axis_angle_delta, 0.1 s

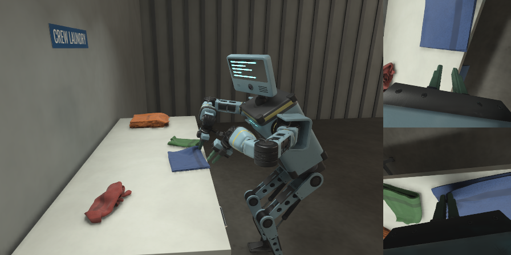R 490 -139 852, 26 -19 -95, -1 98 -20, 6. L 464 142 883, 56 -26 -78, -82 -3 -58, 24. Base. Camera 714 1461 1489, -10 -95 -29, -99 11 -2

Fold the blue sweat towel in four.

right position: 0.1 -0.6 0.5; rotation: -0.99 -0.11 -0.03 2.4; gripper: 2.2
left position: 0.0 0.0 0.0
base: 0.0 0.0 0.0
